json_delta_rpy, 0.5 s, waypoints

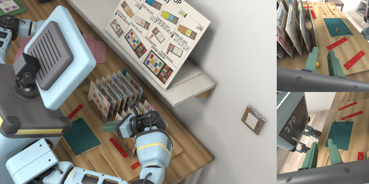R 374 -153 203, -51 68 -52, 86 46 -24, 24. L 475 222 100, -25 -86 -44, -94 33 -9, 24. Base. Camera -156 -919 1380, 45 53 -72, 82 -56 10

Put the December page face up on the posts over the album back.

{"right": {"position": {"x": -0.5, "y": 9.4, "z": -37.0}, "rotation": {"roll": 2.9, "pitch": 23.1, "yaw": -24.1}}, "left": {"position": {"x": 58.7, "y": -15.4, "z": -30.6}, "rotation": {"roll": -10.4, "pitch": 17.3, "yaw": 17.3}}, "base": {"forward": -0.1, "left": 0.1, "turn_left": 0.0}}
